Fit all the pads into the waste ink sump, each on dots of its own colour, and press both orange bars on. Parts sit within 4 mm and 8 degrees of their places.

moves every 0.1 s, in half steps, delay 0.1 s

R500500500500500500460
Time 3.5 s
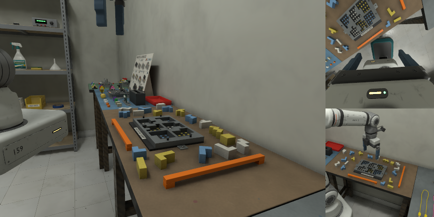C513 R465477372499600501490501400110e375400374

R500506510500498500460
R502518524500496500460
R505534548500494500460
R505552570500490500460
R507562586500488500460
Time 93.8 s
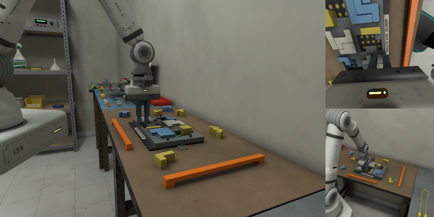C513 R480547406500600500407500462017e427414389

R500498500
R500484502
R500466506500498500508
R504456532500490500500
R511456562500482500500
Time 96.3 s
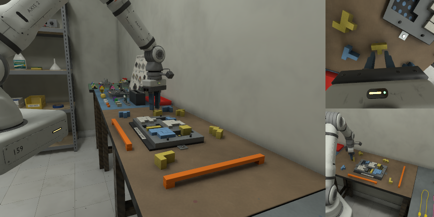C513 R488546455500600500439500421027e432425413

R500510500
hold
R500500500
hold
R500500500500500500496
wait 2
R500484500
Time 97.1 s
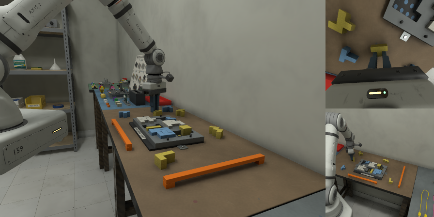C513 R488548455500600500439500421014e433427414

R500464496500498500500
R500446476500488500500
R501442452500474500500
R503460428500460500500
R503484412498452500500
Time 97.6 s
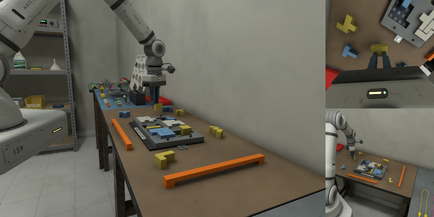C513 R488538450500600500447500415014e429421408

R503498406498450500500
R503500406498448500500
R503498406498448500500
R503500406498448500500
R503500406498448500500
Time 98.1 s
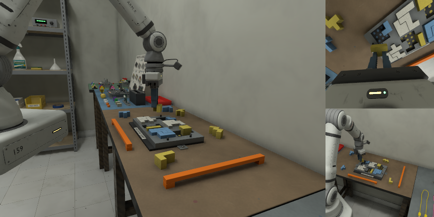C513 R489536425500600500492500400014e427415396

R501502408498448500500
R501506420498456500500
R501512438498466500500
R501514464500478500500
R502510486
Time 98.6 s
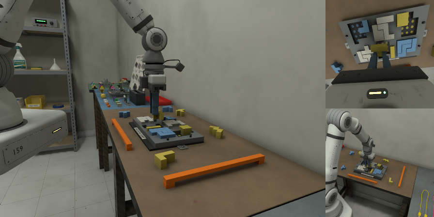C513 R490538402500600500534500406014e427413386

R500506496
hold
hold
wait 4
R500502502
R500506502
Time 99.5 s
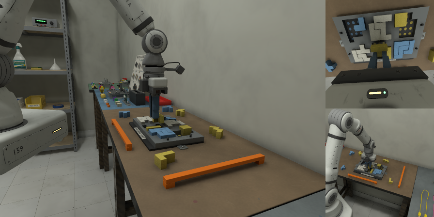C513 R490539400500600500537500407014e427414385

R500512500
R498516500
R500516500
R500516500
R500518500
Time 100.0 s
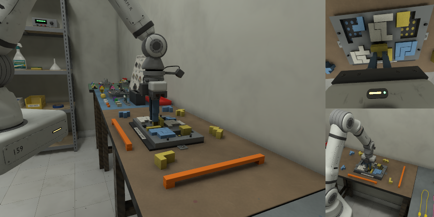C513 R490542401500600500537500407014e430415386

R500518500
R500514500
R500508500
hold
hold
